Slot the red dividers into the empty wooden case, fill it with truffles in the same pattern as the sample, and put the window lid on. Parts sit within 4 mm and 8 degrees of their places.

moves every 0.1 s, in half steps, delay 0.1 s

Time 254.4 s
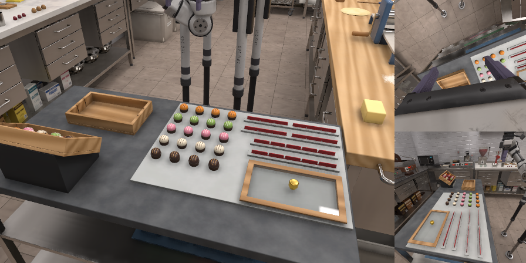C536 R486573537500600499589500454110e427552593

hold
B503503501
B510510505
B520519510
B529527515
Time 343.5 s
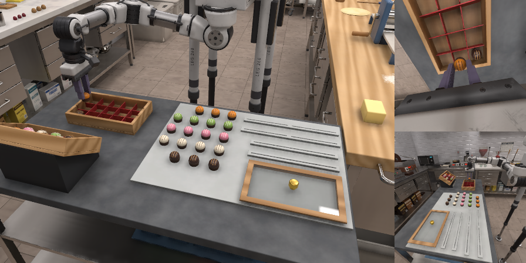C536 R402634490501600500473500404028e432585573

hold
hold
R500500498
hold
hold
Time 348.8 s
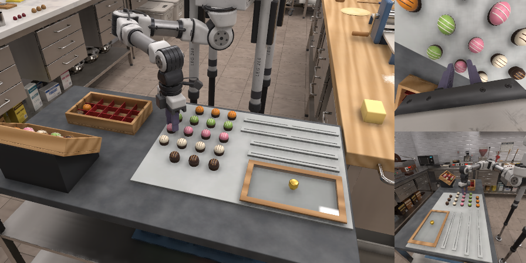C536 R480646461500600500548501413028e434587536

R500500500500498500495
hold
hold
R500484500
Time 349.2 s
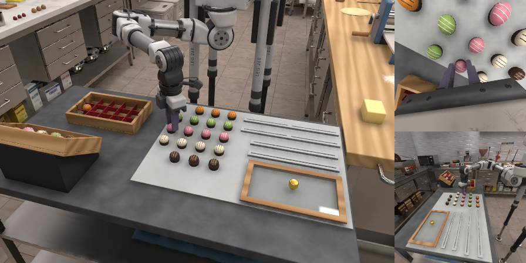C536 R480646461500600500549501413027e434587536

R495466503500502498500
R474446514500512498500
R448438526500526500500
R425450539500542500500
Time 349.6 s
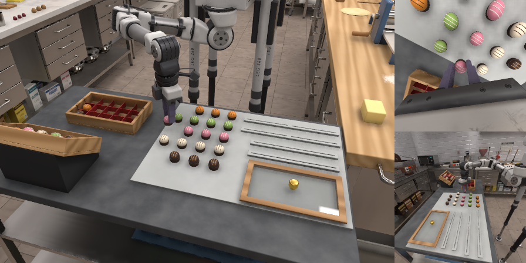C536 R476637463500600500543500410027e434584539

R410468549500556500500
R401482553500562500500
R399490553500562502500
R399496553500562502500
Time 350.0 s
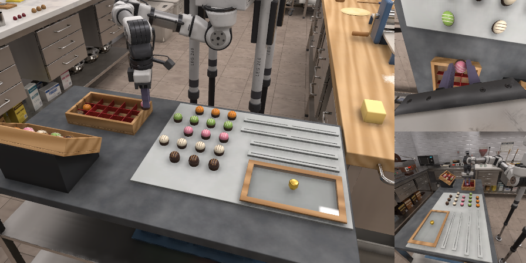C536 R453630475500600500497500400027e433579561

R399498553500562502500
R399500553500564500500
R399500553500564500500
R399502553500562502500
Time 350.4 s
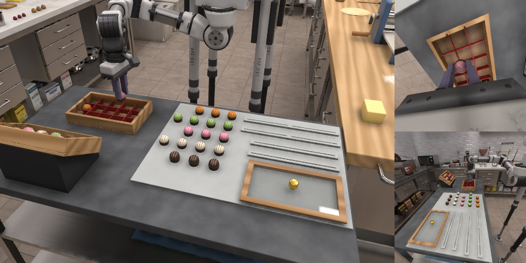C536 R434630485501600500456500410027e434579572

R401504553500560502500
R405510550500560502500
R414514546500554502500
R439516532500538502500
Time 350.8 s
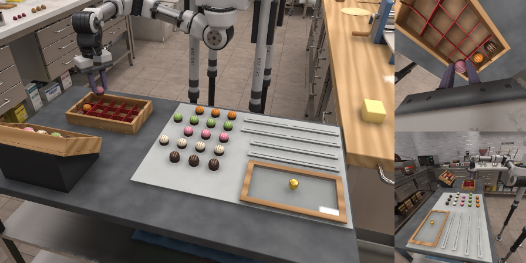C536 R410632497500600500418500443027e436579582

R465518518500522500500
R485512507
hold
R500500500
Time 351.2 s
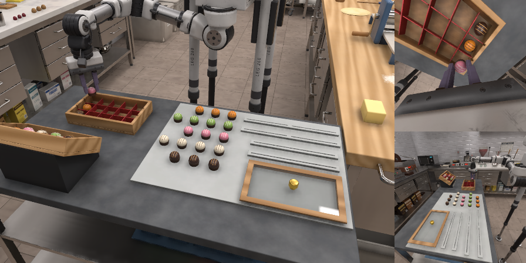C536 R405635500500600500412500452027e436580583

hold
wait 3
R500510500
R502520500
R502534500
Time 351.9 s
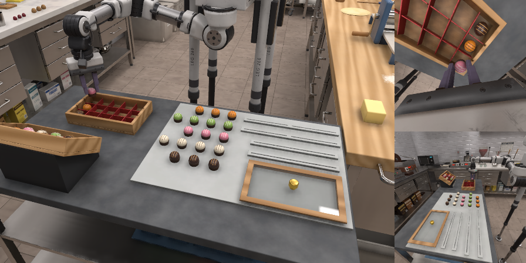C536 R406636500500600500413500451027e436581583

R500540500
R500532500
R502520500
R500508500
